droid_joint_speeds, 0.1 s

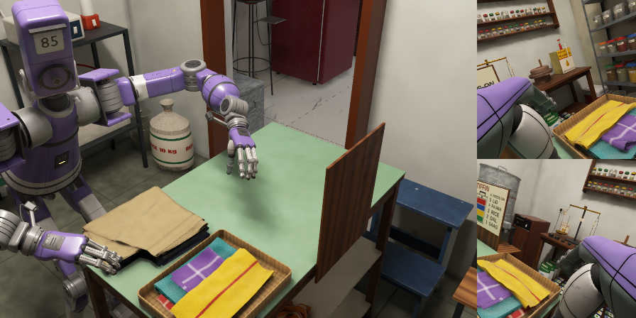R joints 105 67 -65 95 103 -37 0, 621 -230 1003, 24 47 -85, 85 33 42, 96, tips 15 -11 123, 21 104 125, 4 104 126, -13 105 122. L joints 135 69 -103 94 124 -27 -13, 620 245 1002, 25 -46 -85, -85 33 -42, 96, tips 15 10 124, 21 -103 125, 4 -104 125, -12 -105 122. Torso joints 342. Base. Camera 1374 -577 1766, -56 62 -54, 75 66 -2

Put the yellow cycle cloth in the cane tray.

[0.00, 0.00, 0.00, 0.00, 0.00, 0.00, 0.00, 0.00, 0.000, 0.000, 0.000, 0.000, 0.000, 0.000, 0.000, 0.000, 0.000, 0.000, 0.000, 0.000, 0.00, 0.00, 0.00, 0.00, 0.00, 0.00, 0.00, 0.00, 0.000, 0.000, 0.000, 0.000, 0.000, 0.000, 0.000, 0.000, 0.000, 0.000, 0.000, 0.000, 0.000, 0.000, 0.000, 0.00]
